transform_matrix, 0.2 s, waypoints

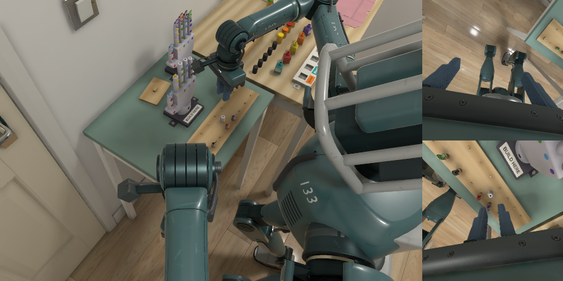R 341 -297 148, 1 0 -100, 73 -68 1, 20. L 316 156 310, 0 0 -100, 0 -100 0, 110. Base. Camera 259 336 877, 9 -53 -84, -97 -25 5
right matrix: 0.680 0.733 0.011 0.341 0.733 -0.680 -0.004 -0.297 0.004 0.011 -1.000 0.148; gripper: 0.020
left matrix: 1.000 0.001 0.000 0.316 0.001 -1.000 -0.002 0.156 0.000 0.002 -1.000 0.310; gripper: 0.110
base: 0.000 0.000 0.000

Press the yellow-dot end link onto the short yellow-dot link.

right matrix: 0.729 0.684 0.010 0.332 0.684 -0.729 -0.005 -0.298 0.004 0.011 -1.000 0.070
left matrix: 1.000 0.001 0.000 0.316 0.001 -1.000 -0.001 0.156 0.000 0.001 -1.000 0.310
base: 0.001 0.001 0.000
